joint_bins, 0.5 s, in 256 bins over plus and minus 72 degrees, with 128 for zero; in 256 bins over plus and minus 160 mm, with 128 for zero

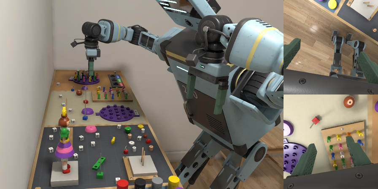R joints 84 95 -45 112 96 -98 35, 376 -517 156, 0 0 -100, -29 -96 0, 57. L joints 156 60 -88 132 126 -102 76, 321 244 280, 0 0 -100, 0 -100 0, 110. Torso joints 366. Base. Camera 876 809 576, -49 -80 -35, -86 50 8

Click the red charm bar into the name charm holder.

124 113 127 127 117 129 138 66 128 128 128 128 128 128 128 255 128 128 128 128
